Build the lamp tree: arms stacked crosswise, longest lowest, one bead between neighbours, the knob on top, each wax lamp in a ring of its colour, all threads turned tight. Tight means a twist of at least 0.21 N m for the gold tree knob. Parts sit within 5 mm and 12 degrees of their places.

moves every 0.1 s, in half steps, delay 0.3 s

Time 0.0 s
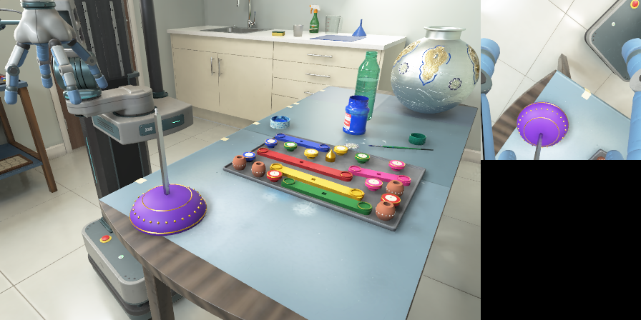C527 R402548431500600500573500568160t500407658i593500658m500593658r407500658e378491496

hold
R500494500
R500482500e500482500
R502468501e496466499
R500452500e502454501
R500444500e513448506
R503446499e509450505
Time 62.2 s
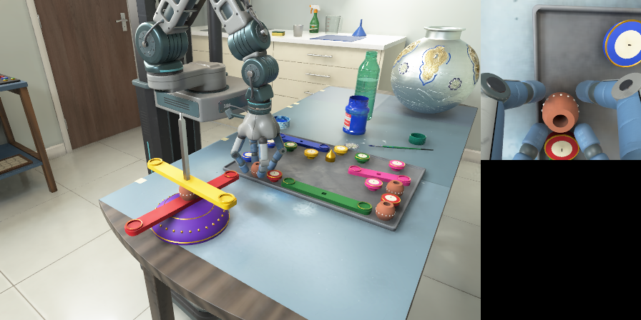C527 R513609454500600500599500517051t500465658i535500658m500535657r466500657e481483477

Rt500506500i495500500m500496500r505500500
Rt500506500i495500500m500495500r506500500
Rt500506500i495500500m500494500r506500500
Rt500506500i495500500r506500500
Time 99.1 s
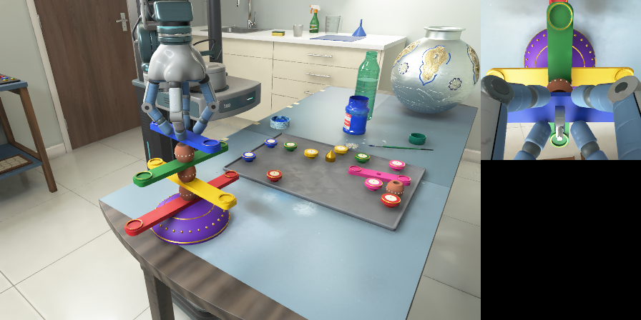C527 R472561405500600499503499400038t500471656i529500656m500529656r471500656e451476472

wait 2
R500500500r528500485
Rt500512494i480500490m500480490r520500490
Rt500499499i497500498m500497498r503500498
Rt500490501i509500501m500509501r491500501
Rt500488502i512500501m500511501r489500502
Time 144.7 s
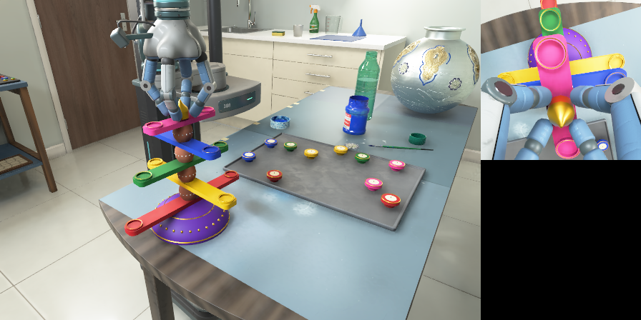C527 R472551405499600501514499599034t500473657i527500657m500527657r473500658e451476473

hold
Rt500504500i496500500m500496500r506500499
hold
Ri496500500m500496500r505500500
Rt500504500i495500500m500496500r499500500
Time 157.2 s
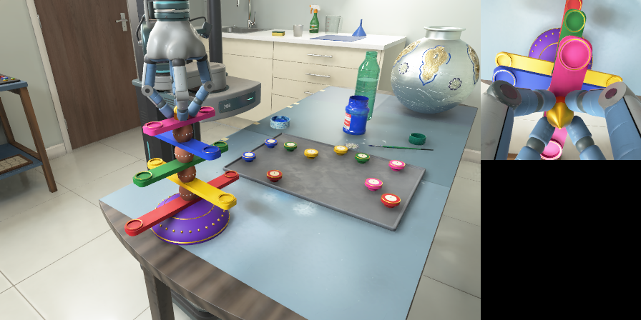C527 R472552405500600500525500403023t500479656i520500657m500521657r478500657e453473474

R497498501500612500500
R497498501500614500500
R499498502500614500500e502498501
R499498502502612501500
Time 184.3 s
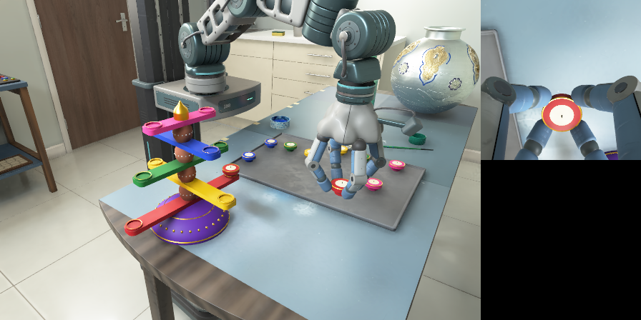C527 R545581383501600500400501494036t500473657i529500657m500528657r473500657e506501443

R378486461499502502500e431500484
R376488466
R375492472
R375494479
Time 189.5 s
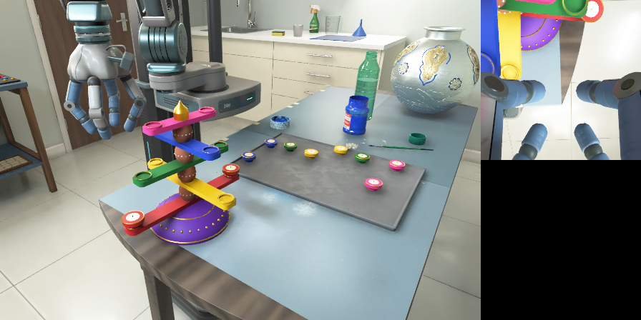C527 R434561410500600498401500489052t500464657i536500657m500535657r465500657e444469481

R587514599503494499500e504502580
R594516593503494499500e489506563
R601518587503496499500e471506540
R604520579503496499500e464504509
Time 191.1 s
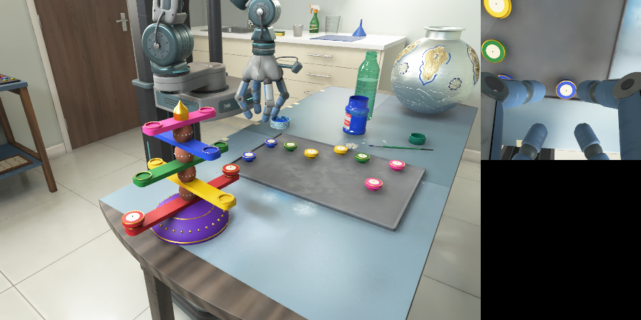C527 R519578476499600500403499476052t500464657i536500657m500535657r465500657e465468493

R607564509499498497500e607550492
R576562505
R542552502501498498500
R517530501
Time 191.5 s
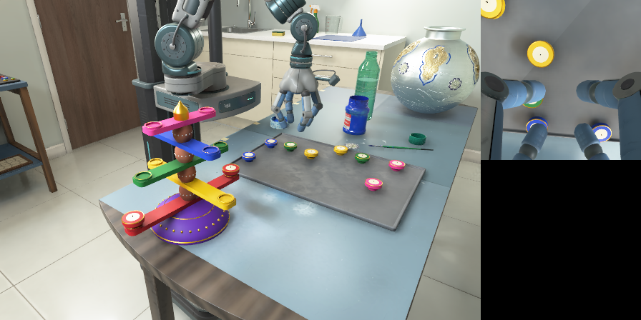C527 R541586480499600500403499474052t500464657i536500657m500535657r465500657e491475489

R504512500
R503502499499500497500
hold
hold
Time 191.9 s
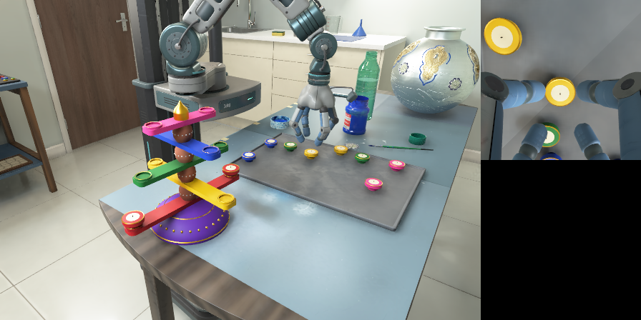C527 R555598481499600500404499473052t500464657i536500657m500535657r465500657e505482488

R498528499
R497556501
R499560502
R500544500
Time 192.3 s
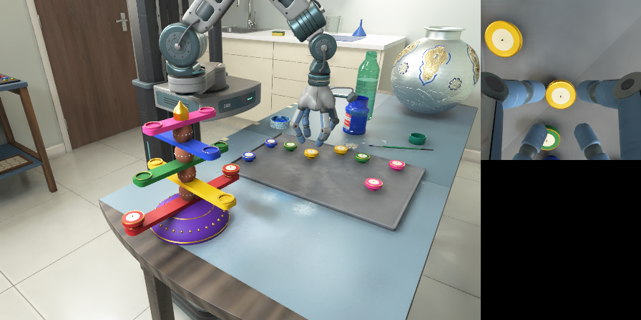C527 R555598481500600500404500473052t500464657i536500657m500535657r465500657e505482488

R500524500
hold
hold
Rt500504500i496500500m500495500r504500500
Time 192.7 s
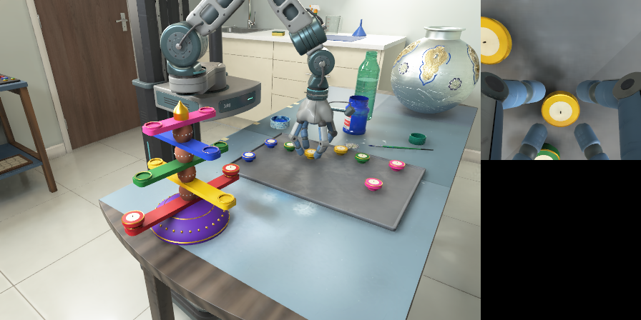C527 R555609481500600500404500473052t500464657i536500657m500535657r465500657e511487487

hold
Rt500504500r504500500
Rt500504500i496500500m500495500r504500500
Rt500504500i496500500m500495500r504500500
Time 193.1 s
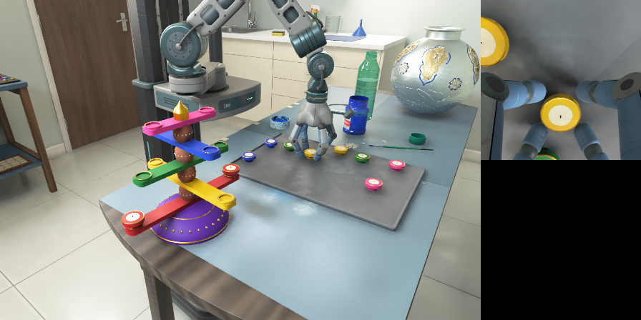C527 R555610481500600500404500473048t500466657i534500657m500533657r466500657e511488487

Rt500504500i496500500r504500500
Rt500499500i496500500m500501500r504500500
Rt500501500i499500500m500498499r501500500
Rt500504498i496500498m500493497r505500498
Rt500507498i491500496m500488496r510500496
Rt500508497i488500495m500487495r512500495
hold
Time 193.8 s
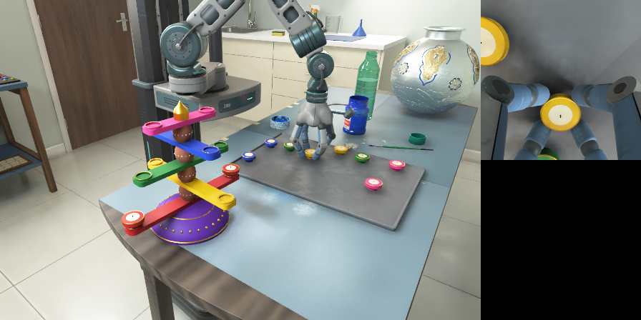C527 R555610481500600500404500473040t500470657i529500658m500529658r471500658e511488487

hold
R499468497
R496438490
R482424460501502498500
R468428426500504500500
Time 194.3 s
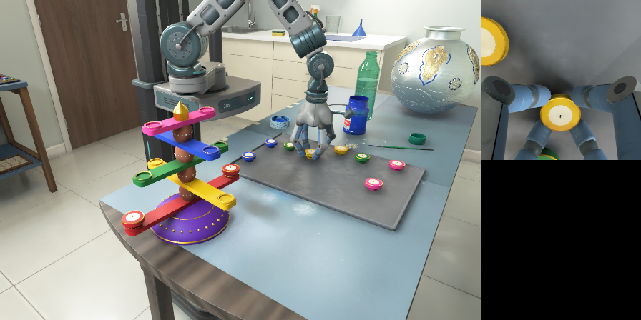C527 R555610481500600500404500473036t500472657i528500657m500527657r472500657e511488487

R458438403500506500500
R454448397500508500500
R453458392501508503500
R452464391499506502500e457502467
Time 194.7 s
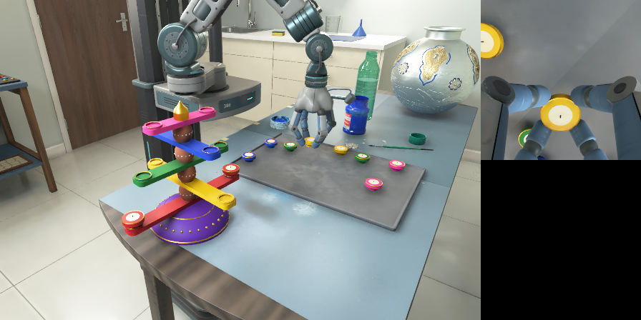C527 R553598476501600500404501473036t500472657i528500657m500527657r472500657e501480485

R450468391499506502500
R445466391500508500500
R448470390500508500500
R448472390500506500500
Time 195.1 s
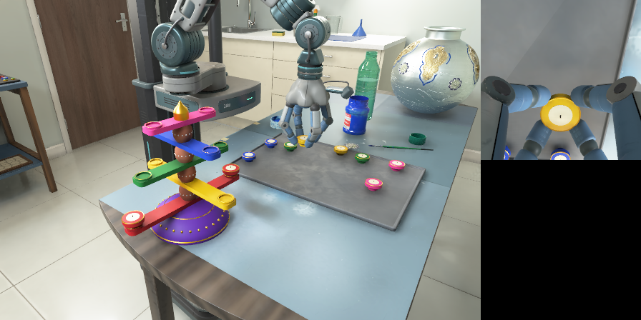C527 R542587451500600500402500479036t500472657i528500657m500527657r472500657e490478477

R445472391497506501500
R443472392497508501500
R442474394499508502500
R440478393500508500500e481526451
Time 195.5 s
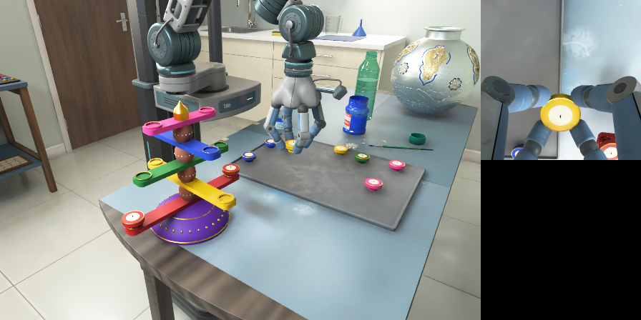C527 R530580428500600501401500484036t500472657i528500657m500527657r472500657e484479469

R437480394498508499500e479530450
R429480399497508501500e479532450
R423486408499508502500
R418498421500508500500
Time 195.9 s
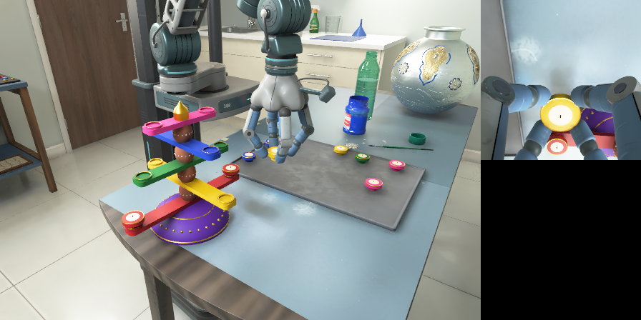C527 R519575408500600500401500488036t500472657i528500657m500527657r472500657e480483460

R428512455498506499500
R446520489
R472514504
hold
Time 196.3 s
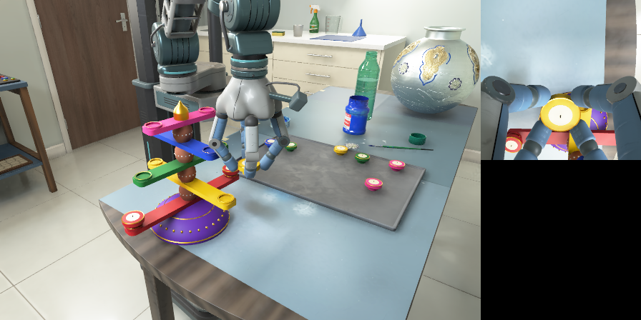C527 R504572387500600501400500494036t500472657i528500657m500527657r472500657e475489449

hold
hold
hold
R497526507
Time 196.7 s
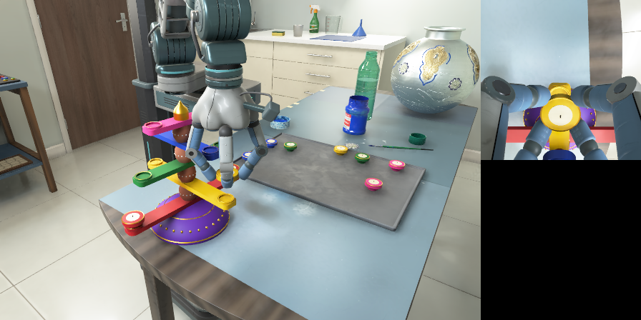C527 R494575383500600500400500496036t500472657i528500657m500527657r472500657e471489449

R492552514
R491554511
R496540505
R502522501
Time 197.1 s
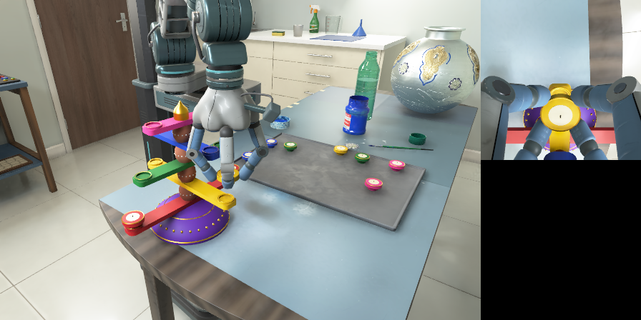C527 R494576384500600500400500496036t500472657i528500657m500527657r472500657e471489449

hold
R500500500
hold
hold
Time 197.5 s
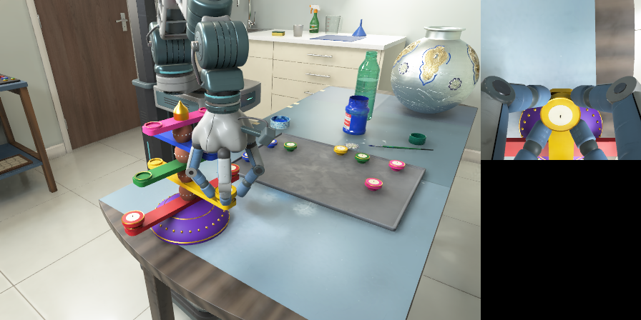C527 R493585385500600500400500496036t500472657i528500657m500527657r472500657e471491448

Rt500504499i495500498m500494498r506500498
Rt500501500i499500500m500500499r499500500
Rt500498500i502500500m500502500r498500500
Rt500496500i504500500m500504500r496500500
Rt500494500i506500500m500507500r494500500
Rt500495500
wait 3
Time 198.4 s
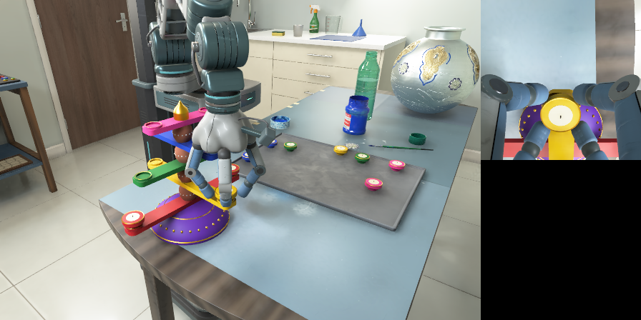C527 R493585385500600500400500496045t500468657i532500657m500531657r468500657e471491448

Ri501500500
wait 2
R508472492
R522446483502498501500
R558456474500492500500
R593486478500486500500e557530478
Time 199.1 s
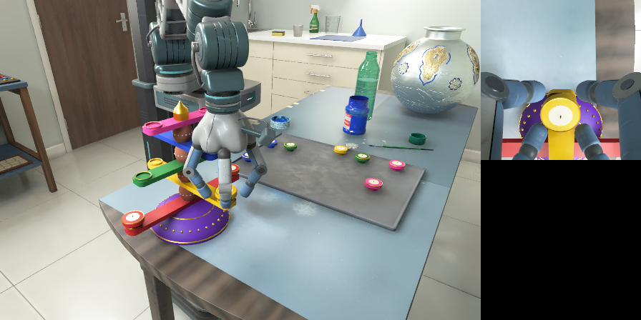C527 R493585385500600500400500496052t500465657i535500657m500536657r465500657e471491448

R609510513500484500500
R607520555500484500500
R599520586500486500500
R590518596500488500500
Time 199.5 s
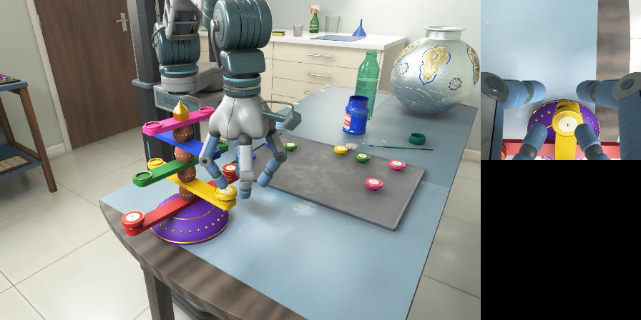C527 R501578382500600500400500493052t500465657i536500657m500536657r465500657e478493445

R584518601500490500500e530480549
R580514606500492500500
R576512609500492500500
R574512610500492500500
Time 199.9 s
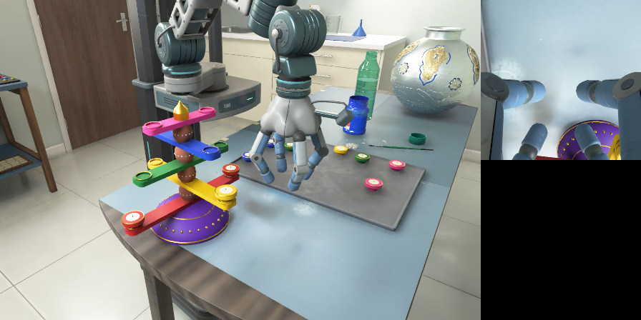C527 R523582394500600500402500482052t500465657i536500657m500536657r465500657e488490452

R571512611501492498500
R570512613501492498500
R568512612502494501500e534498544
R568512614502494501500
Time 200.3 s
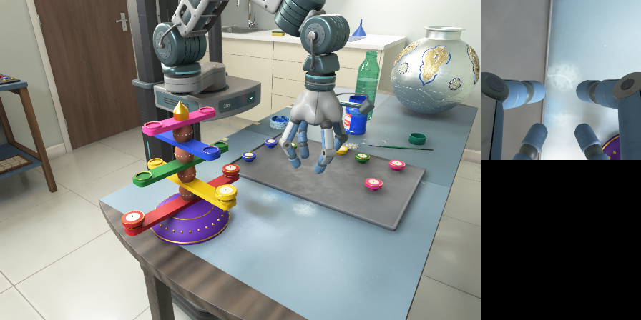C527 R542585419499600499403499475052t500465657i536500657m500536657r465500657e495486462

R565512615500494500500
R565512615501494498500
R565514615503494499500
R561516616502494501500
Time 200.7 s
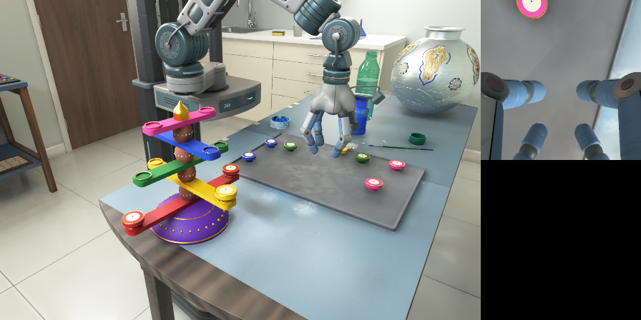C527 R557588443500600499405499470052t500465657i536500657m500536657r465500657e502485472

R559522615500494500500e550514547
R557528610500494500500e546524545
R541534584e542526535
R527536554501498498500e536516523
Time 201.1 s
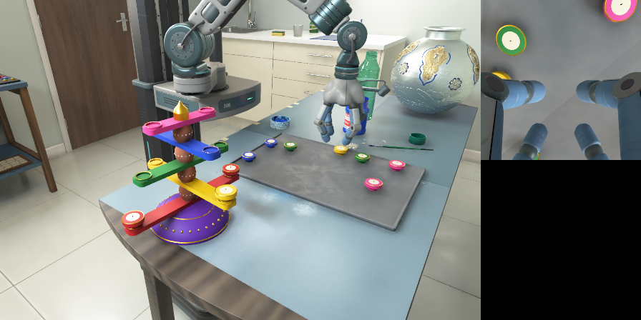C527 R570591468500600500406500466052t500465657i536500657m500536657r465500657e512485482

R514524525501498498500e518512509
Re506506502
hold
hold
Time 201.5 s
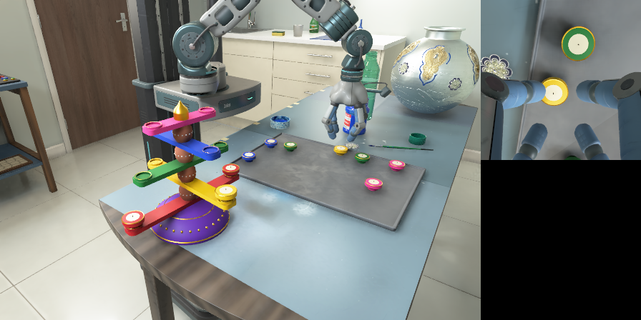C527 R579596485499600499407499464052t500465657i536500657m500536657r465500657e522489490

hold
R499528502
R499554502
R499560502
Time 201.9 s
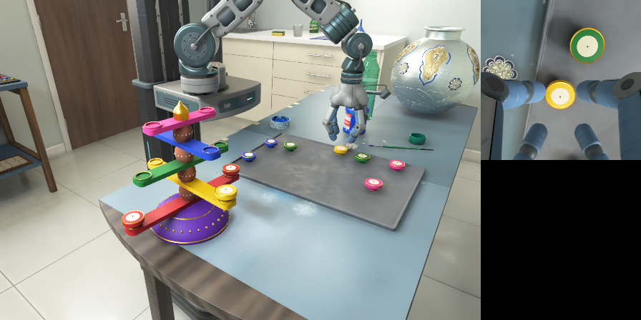C527 R580598487500600500407500463052t500465657i536500657m500536657r465500657e522490490

R498544499
R498524499
hold
hold
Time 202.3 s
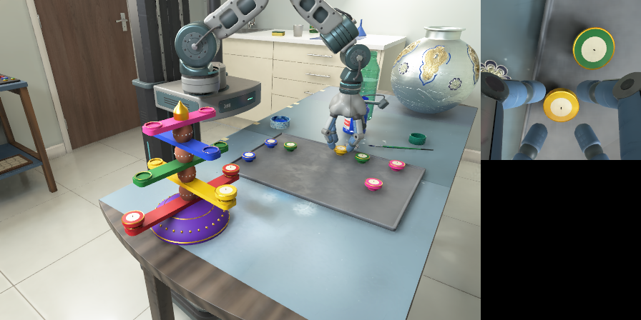C527 R580606487500600500407500463052t500465657i536500657m500536657r465500657e526494490

Rt500504500i496500500m500496500r504500500
hold
R500500500t500504500i496500500m500496500r504500500
Rt500504500i496500500m500496500r504500500
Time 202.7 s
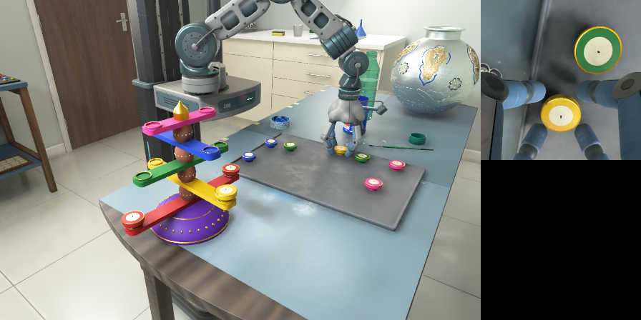C527 R580610487500600500407500463052t500465657i536500657m500536657r465500657e527496490

Rt500504500i496500500m500496500r504500500
Rt500504500i496500500m500496500r504500500
Rt500504500i496500500m500496500r504500500
Rt500501500i499500500m500499500r502500500
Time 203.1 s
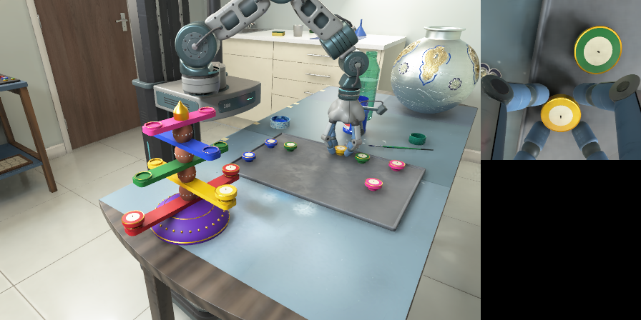C527 R580610487500600500407500463041t500470657i531500657m500531657r470500657e527496490

Rt500503499i494500498m500494498r506500498
Rt500506497i490500495m500489495r511500495
Rt500507497i488500495m500488495r513500495
Rt500507497r512500495
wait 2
R496468498
R486438497500498500500
R453426489500490500500
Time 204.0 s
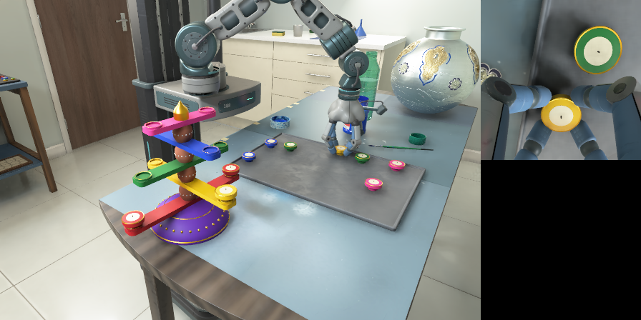C527 R580610487500600500407500463036t500473657i528500657m500528657r472500657e527496490

R415432480500480500500
R391444475500476500500
R384454472502474501500
R383464469501474503500
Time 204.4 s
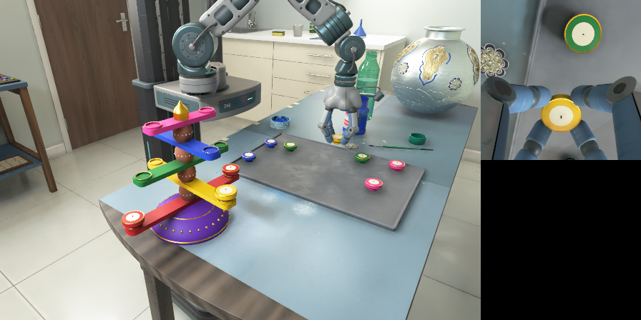C527 R575600486500600500408500460036t500473657i528500657m500528657r472500657e520489490

R380468466499472502500
R378470465499472502500e390468505
R378472465501472503500e393476508
R379474463501472503500
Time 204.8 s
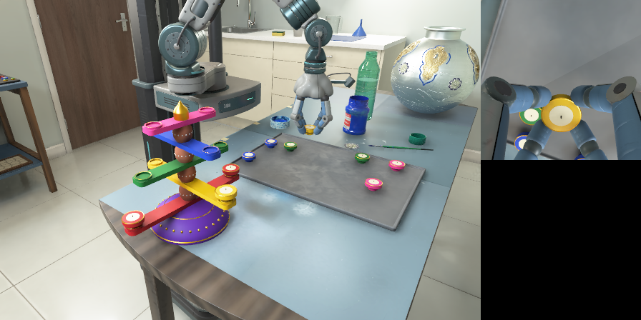C527 R549589480501600500419501442036t500473657i528500657m500528657r472500657e498477488

R382474462499472502500
R383476458499472502500
R381476458501472503500
R382478456501470503500
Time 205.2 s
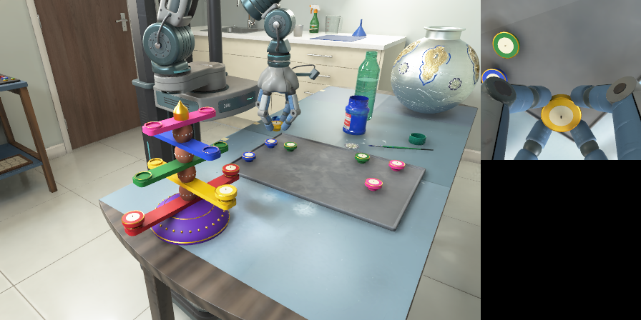C527 R523583472501600500432500426036t500473657i528500657m500528657r472500657e474471490

R383478452499470502500
R384480450499470502500
R385480448499470502500
R388480445499468502500
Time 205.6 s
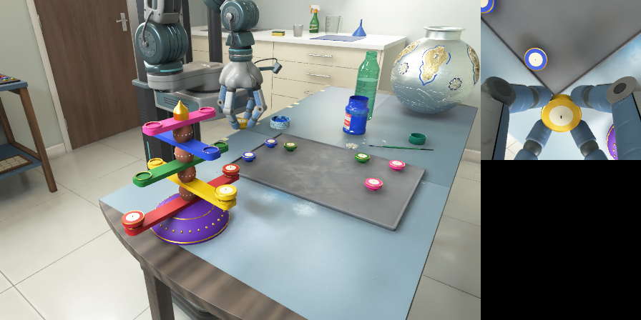C527 R501579464501600500447500415036t500473657i528500657m500528657r472500657e455467495

R391482440499468502500
R392484436499466502500
R394486431499466502500
R403492421499466502500
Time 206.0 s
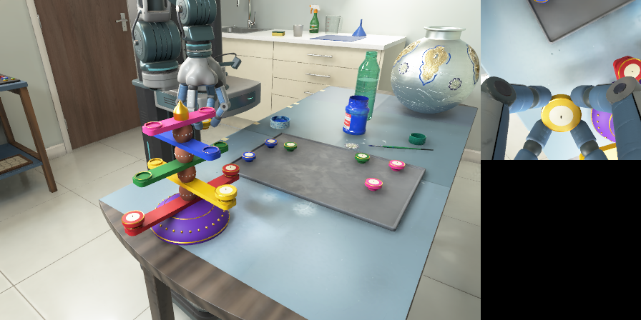C527 R477574453501600500468500405036t500473657i528500657m500528657r472500657e444466501

R416500416499468502500e488518445
R451512426499476502500
R484520444499484502500
R505516467
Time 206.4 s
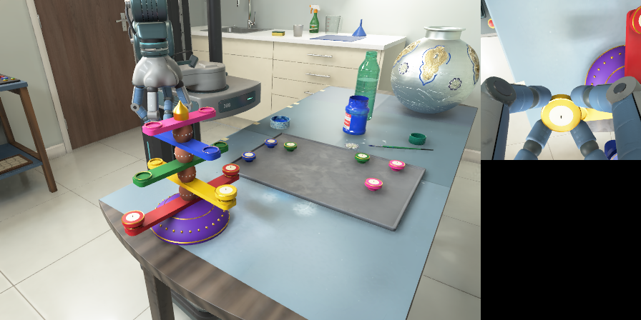C527 R452571436501600500494500400036t500473657i528500657m500528657r472500657e440467498

R505506487497498501500
hold
hold
hold
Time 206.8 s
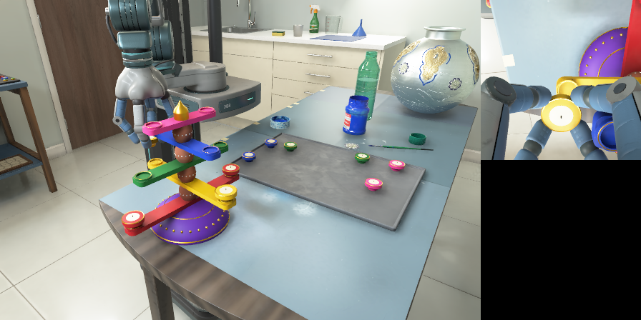C527 R448574427500600501504501400036t500473657i528500657m500528657r472500657e440471487

hold
R508526497
R514552493
R512554492
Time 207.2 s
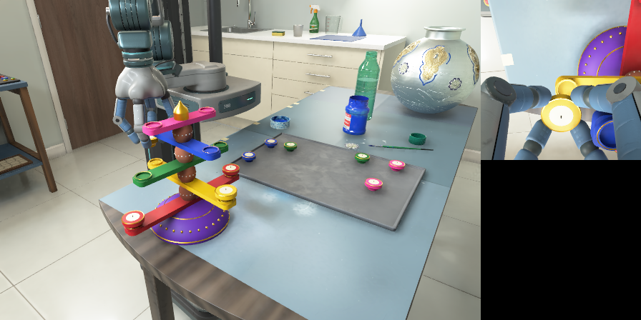C527 R448574426500600500504500400036t500473657i528500657m500528657r472500657e440471487

R503538497
R499520502
hold
hold
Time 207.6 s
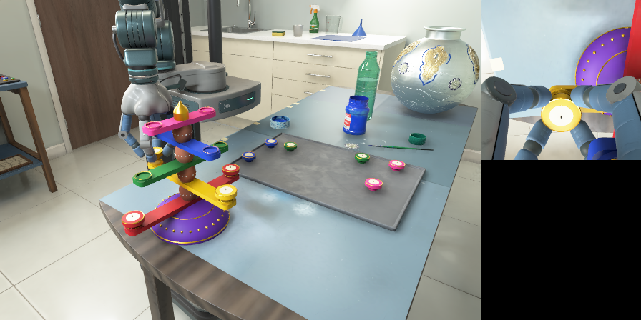C527 R450583425500600500504500400036t500473657i528500657m500528657r472500657e441473482

hold
Rt500503499i495500498m500494498r506500498
Rt500501500i499500500m500499500r501500500
Rt500498500i502500500m500502500r498500500
Rt500496500i504500500m500504500r496500500
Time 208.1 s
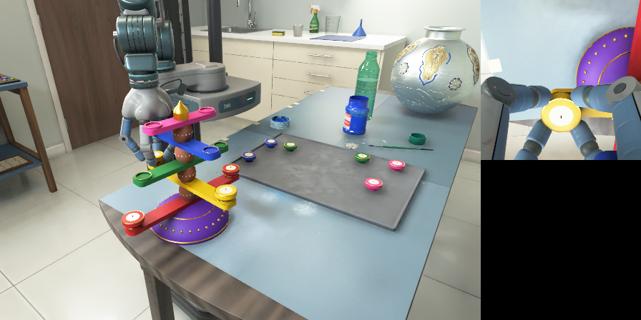C527 R450585425500600500504500400037t500472657i528500657m500528657r472500657e442474481

Rt500493500i506500500m500506500r493500500
Rt500494500i506500500
Ri504500500r496500500
hold
hold
